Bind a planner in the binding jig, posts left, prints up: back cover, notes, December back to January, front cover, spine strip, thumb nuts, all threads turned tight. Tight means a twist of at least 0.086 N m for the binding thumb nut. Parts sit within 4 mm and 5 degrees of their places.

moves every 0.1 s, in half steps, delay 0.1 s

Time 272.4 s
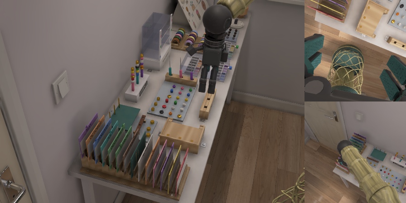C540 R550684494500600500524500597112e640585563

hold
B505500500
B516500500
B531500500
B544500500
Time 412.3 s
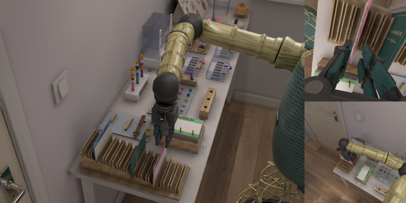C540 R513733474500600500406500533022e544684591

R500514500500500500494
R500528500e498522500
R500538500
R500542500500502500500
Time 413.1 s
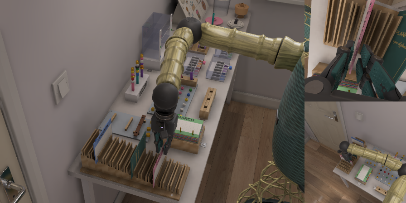C540 R513743474500600500406500534016e543689591

R500500500500500500484
hold
hold
hold
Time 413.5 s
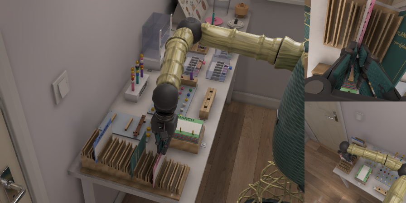C540 R513743474500600500406500534002e543689591

hold
hold
R500484500
R500466500
R500436500e502468502
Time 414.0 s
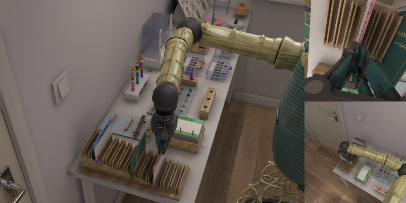C540 R513740474500600500406500534002e543687591

R502416500498500500500e502464498
R503414503496502499500e505464505
R506426509493506495500e509472514
R512452518488514492500
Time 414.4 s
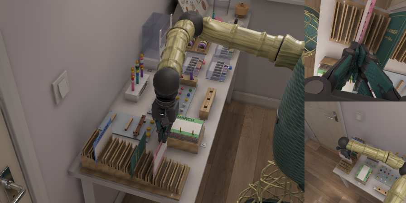C540 R513724475500600498406501535002e545680592

R516476525481518490500
R521496530477522489500
R524506534475524487500e536550570
R524510534475524487500e541556573
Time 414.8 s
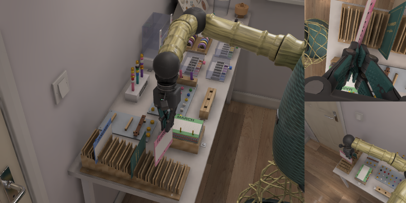C540 R517719480506598483413513547002e551685605

R524512534475524487500e545554572
R523510532475526487500
R525512531472526486500
R524512534473524488500e558556567
